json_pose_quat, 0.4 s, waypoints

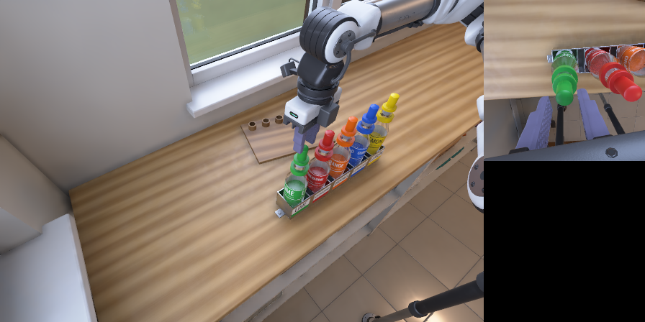R 527 142 274, 0 1 -100, 25 -97 -1, 32. Base. Camera 248 426 661, 59 -28 -76, -47 -88 -4
{"arm": {"position": [0.527, 0.142, 0.274], "rotation": [0.004, -0.992, -0.125, 0.001], "gripper": 0.032}, "base": [0.000, 0.000, 0.000]}

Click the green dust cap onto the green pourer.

{"arm": {"gripper": 0.000}}
